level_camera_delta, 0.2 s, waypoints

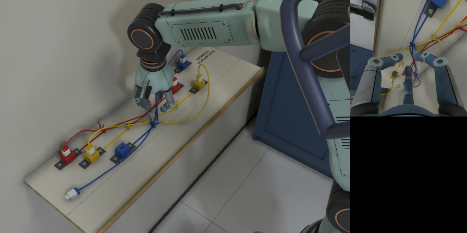R -45 634 691, 1 98 18, -74 -11 66, 30, tips 0 -23 147, 20 12 147, -20 11 147. Base. Camera 728, 0 70 71, 100 0 0

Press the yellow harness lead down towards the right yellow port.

R553503516490494507501i500500500m500500500 B500500500
